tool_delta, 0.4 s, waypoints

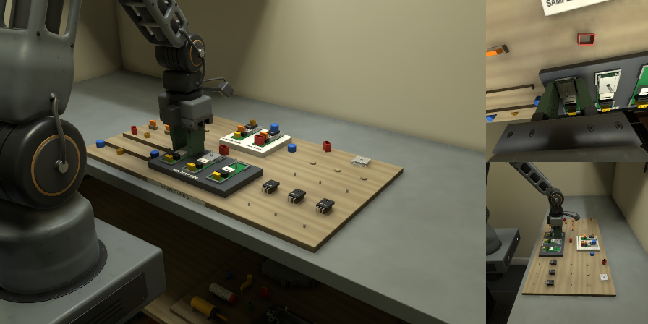R -116 380 879, 1 100 1, 77 0 -63, 32. Base. Camera 426, -1 43 90, 100 2 0

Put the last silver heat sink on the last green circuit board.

R503505479500500502500 B500500500
